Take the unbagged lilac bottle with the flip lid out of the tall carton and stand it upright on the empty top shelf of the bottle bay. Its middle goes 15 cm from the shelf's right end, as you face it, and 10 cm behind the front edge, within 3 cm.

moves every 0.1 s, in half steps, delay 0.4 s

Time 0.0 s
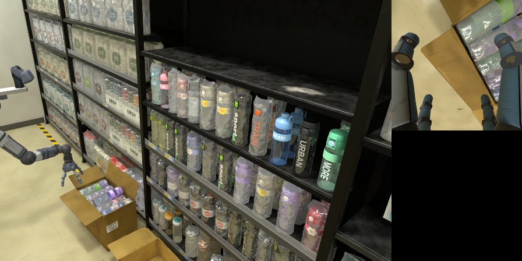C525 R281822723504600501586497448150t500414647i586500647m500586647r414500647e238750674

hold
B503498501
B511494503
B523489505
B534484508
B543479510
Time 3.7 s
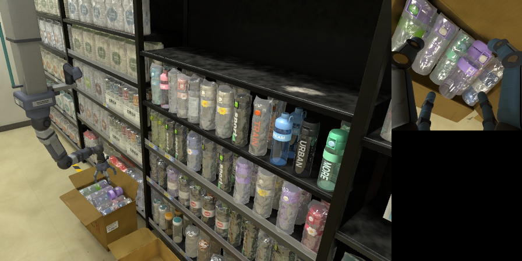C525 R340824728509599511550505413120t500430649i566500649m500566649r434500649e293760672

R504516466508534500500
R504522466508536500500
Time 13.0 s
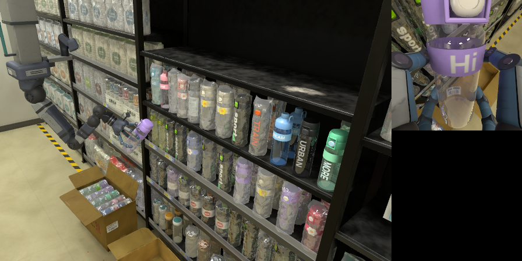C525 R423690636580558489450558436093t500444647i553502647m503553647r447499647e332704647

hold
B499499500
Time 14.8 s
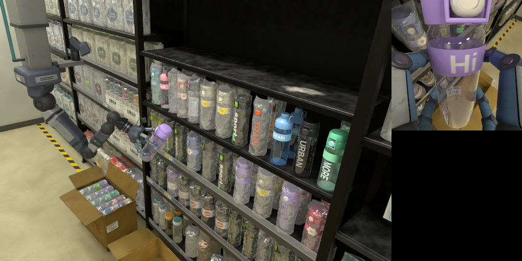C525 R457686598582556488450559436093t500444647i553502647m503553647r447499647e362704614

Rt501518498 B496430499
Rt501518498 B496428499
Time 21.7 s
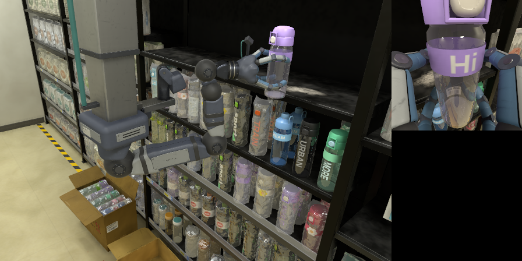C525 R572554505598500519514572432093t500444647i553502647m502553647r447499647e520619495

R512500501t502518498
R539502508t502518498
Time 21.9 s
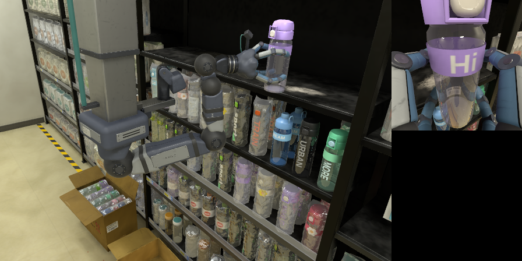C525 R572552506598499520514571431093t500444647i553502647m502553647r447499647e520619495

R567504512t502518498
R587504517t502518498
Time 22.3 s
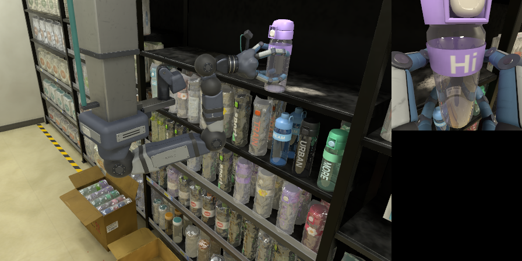C525 R576553506598499520514571431093t500444647i553502647m502553647r447499647e520620495

R597502516t502518498
R591504516t502518498
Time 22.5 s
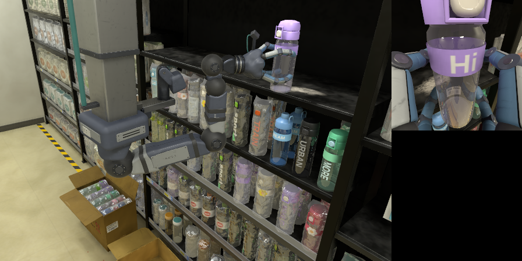C525 R582553507598500520514571431093t500444647i553502647m502553647r447499647e521620495

R583506515t502518498
R573510516t502518498
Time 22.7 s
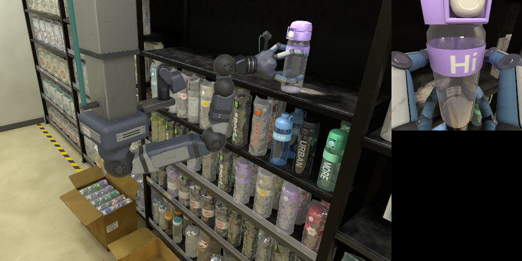C525 R596553510598500520514571431093t500444647i553502647m502553647r447499647e520619495

R559514514t502518498
R543520509t502519498
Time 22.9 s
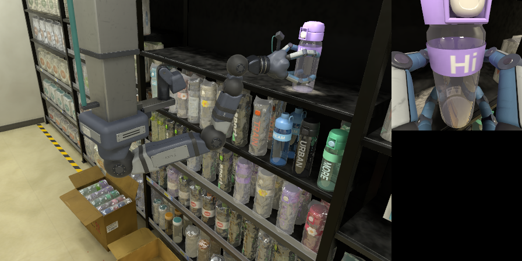C525 R604554511598500520514571431093t500444647i553502647m502553647r447499647e520616494

R526524504t502518498
R512526503t502518498
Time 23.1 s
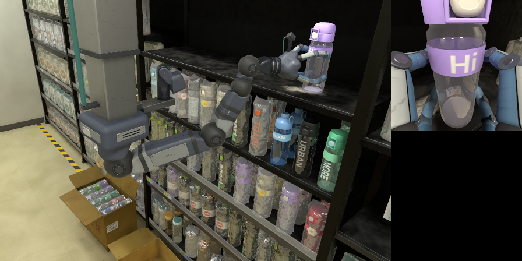C525 R614555513598500520514571431093t500444647i553502647m502553647r447499647e519613494

R504518502t502518498
R500508500t502518498
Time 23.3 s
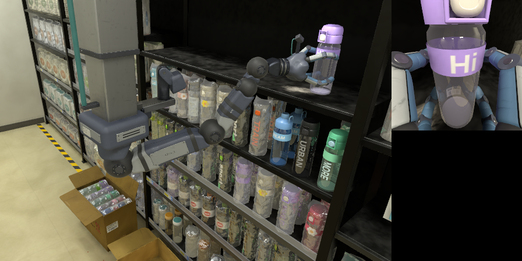C525 R619557514598500520514571431093t500444647i553502647m502553647r447499647e519612494

Rt502519498
Rt502519498
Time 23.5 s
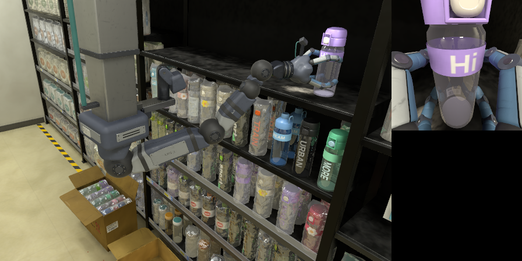C525 R621560514598499520514571431093t500444647i553502647m502553647r447499647e519614494

Rt502519498
Rt501510499i484495498m494484498r516505498
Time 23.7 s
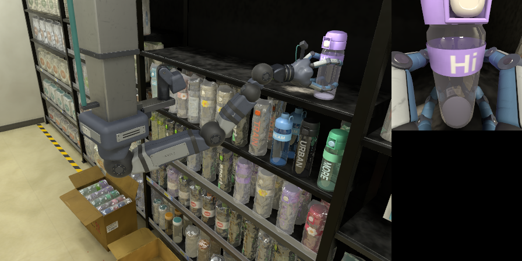C525 R621561515598499520515571431093t500443647i553502647m502553647r447498647e520615494

Rt500501500i499499500m499499500r501501500
Rt500499500i501500500m500501500r499500500
hold
Rt500499500i500499500m498501500r499502500
Ri500499500m498502500r498502500
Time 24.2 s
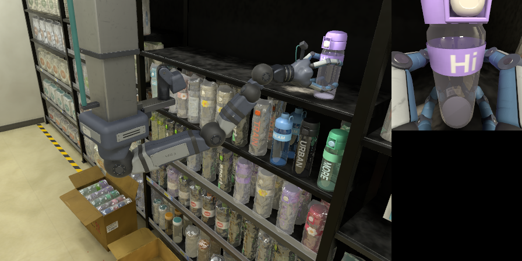C525 R621561515598499520515571431096t500441647i555503647m504554647r446497647e520615494

Rt500496500i504499500m498505500r495502500
R500500500t500492500i510498500m497512500r489503500
Rt500489500i513498500m497514500r485503500
Rt500494500i508498500m498509500r491501500
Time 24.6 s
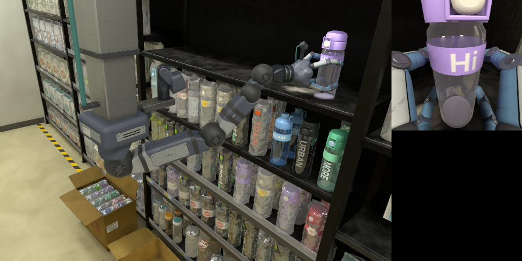C525 R621561515598499520514571431098t500441647i556503647m504554647r445497647e520615494

Rt500499500m499503500r497500500
Rt500502500
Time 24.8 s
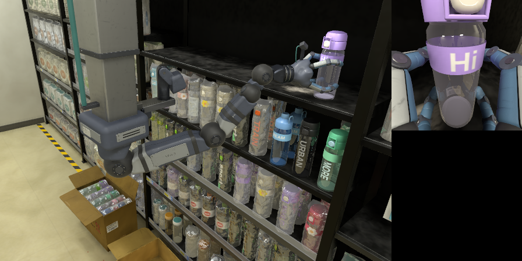C525 R621562514598499520514571431106t500437647i559502647m502559647r441499647e520615494

R494498498t500499500i502500500m500501500r499500500
R480498495t500495500i505500500m500505500r496500500
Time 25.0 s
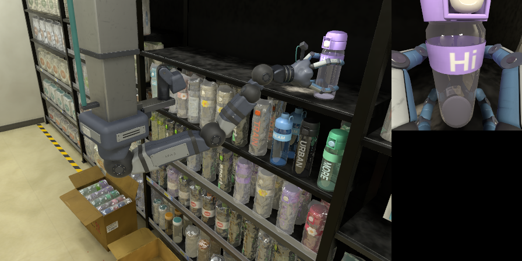C525 R621562514598499520514571431119t500431647i566501647m501566647r433500647e520615494

R463496492t500492500i509500500m500508500r492500500
R447496489t500490500i511500500m500511500r490500500
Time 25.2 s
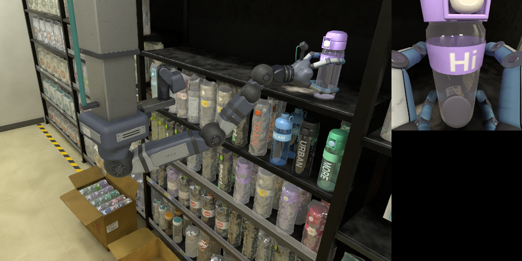C525 R621561514598499520514571431120t500432647i567500647m500568647r432500647e520615494

R433492486t500490500i511500499m500511499r489500499
R419492483i510500499m500511499r489500499
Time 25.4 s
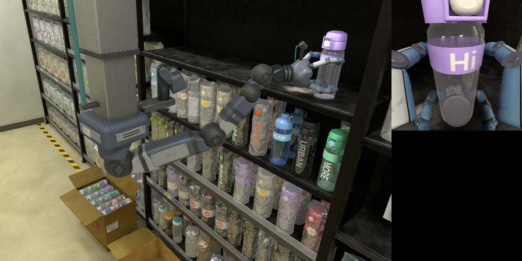C525 R618561514598499520515571431125t500429647i570500647m500570647r430500647e520617494

R409490482t500494500
R403490480500500502500t500496500i504500500
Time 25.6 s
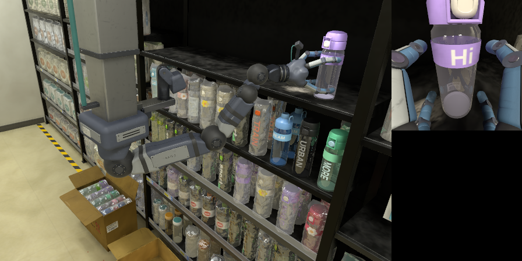C525 R613560513598499520515571431135t500424647i575500647m500575647r425500647e521620494

R407490482
R419490483
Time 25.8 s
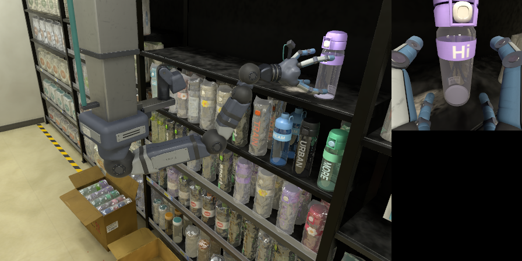C525 R602559511598499520515571431150t500417647i584500646m500584646r416500646e521623494

R443492487
R472496496
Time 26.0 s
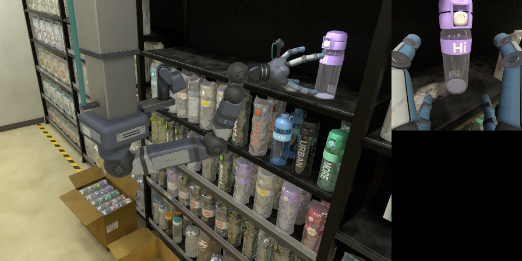C525 R592558509598499520515571432150t500414647i586500646m500586646r414500646e521625495

hold
hold
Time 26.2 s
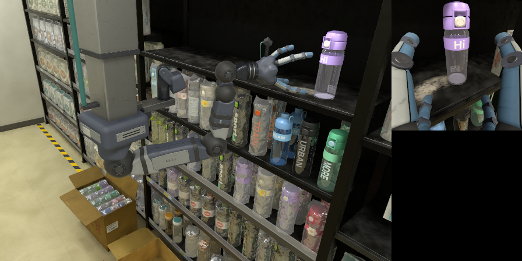C525 R583557507598499520515571432150t500414647i586500647m500586646r414500646e521625495

hold
hold
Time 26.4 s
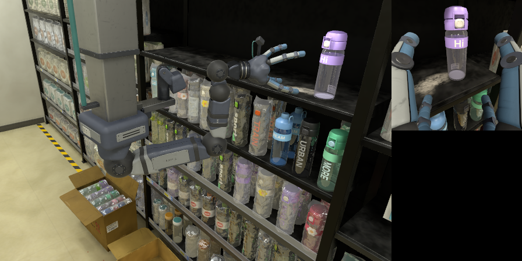C525 R582557507598499520514571432150t500414647i586500647m500586646r414500646e521624495

hold
hold
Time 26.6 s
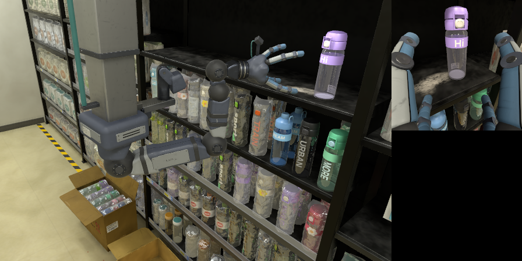C525 R582557507598500520514571431150t500414647i586500647m500586646r414500646e521624495

hold
hold
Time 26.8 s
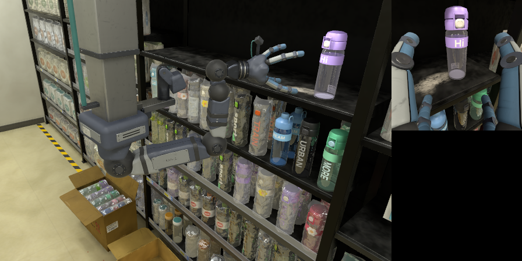C525 R582557507598500520514571431150t500414647i586500647m500586646r414500646e521624495

hold
hold
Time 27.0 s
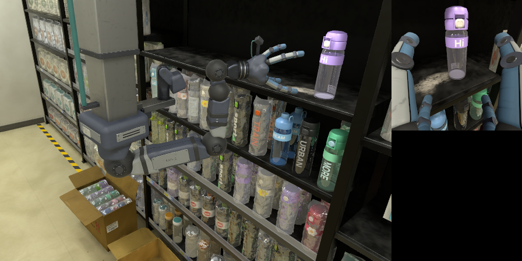C525 R582557507598500520514571431150t500414647i586500647m500586646r414500646e521624495

hold
hold
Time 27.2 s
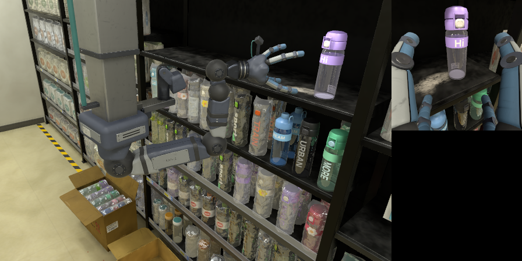C525 R582557507598500520514571431150t500414647i586500647m500586646r414500646e521624495

done
